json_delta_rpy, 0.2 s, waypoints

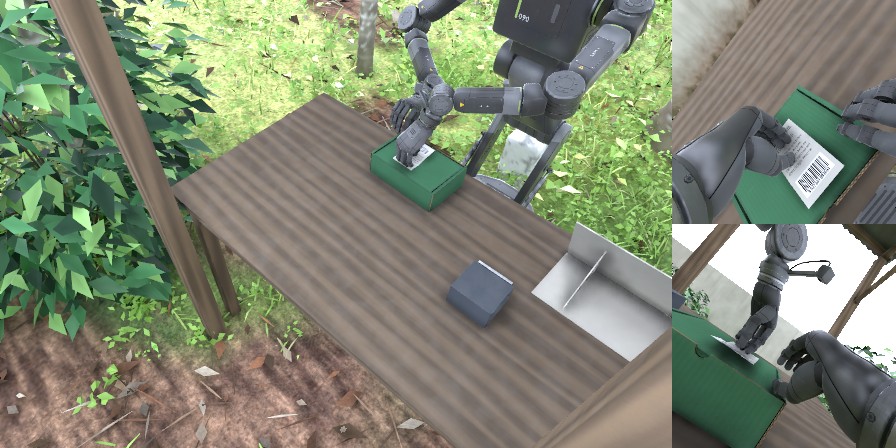R 468 -144 906, 78 17 -60, 59 13 80, 23, tips 15 28 124, 21 66 125, 4 65 125, -13 66 121, -28 68 109. L 532 -59 898, -27 0 -96, -90 35 25, 14, tips 15 -32 125, 21 -61 125, 4 -61 125, -13 -62 122, -27 -64 109. Base. Camera 1454 579 1898, -44 -46 -77, -72 69 -1

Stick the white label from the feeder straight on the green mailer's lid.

{"right": {"position": {"x": 0.0, "y": 0.0, "z": -10.0}, "rotation": {"roll": 0.0, "pitch": 0.1, "yaw": 0.0}, "grip": 0.23, "thumb": {"thumb_x": -0.2, "thumb_y": 0.6, "thumb_z": -0.7}, "index": {"index_x": 0.0, "index_y": -0.9, "index_z": 0.0}, "middle": {"middle_x": 0.0, "middle_y": -0.7, "middle_z": -0.3}, "ring": {"ring_x": 0.0, "ring_y": 0.1, "ring_z": 0.0}, "little": {"little_x": -0.1, "little_y": -0.3, "little_z": 0.0}}, "left": {"position": {"x": -7.3, "y": 4.2, "z": -18.0}, "rotation": {"roll": 0.8, "pitch": 1.7, "yaw": 0.0}, "grip": 0.26, "thumb": {"thumb_x": 0.1, "thumb_y": 0.0, "thumb_z": 0.0}, "index": {"index_x": 1.0, "index_y": -7.0, "index_z": 2.0}, "middle": {"middle_x": 0.0, "middle_y": -15.2, "middle_z": 5.9}, "ring": {"ring_x": 0.0, "ring_y": 0.1, "ring_z": 0.0}, "little": {"little_x": 0.0, "little_y": -0.5, "little_z": 0.0}}, "base": {"forward": -0.1, "left": -0.2, "turn_left": 0.0}}
